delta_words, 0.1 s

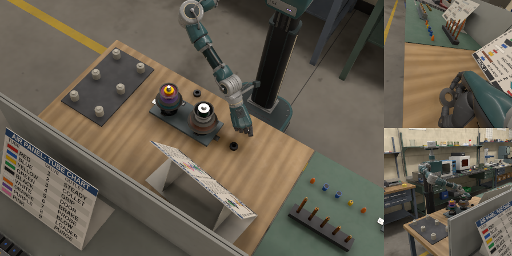R 290 1619 994, 22 97 6, 28 -1 -96, 25, tips 16 19 107, 16 75 107, 6 44 68, -10 40 60, -21 40 54. Base. Camera 2506, 3 85 52, 100 -4 0

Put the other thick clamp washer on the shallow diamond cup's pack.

R left 11 up 55 away 10 ccw 1 close 14t501507498i501494498m500500497r500501497l500501498 B500500500
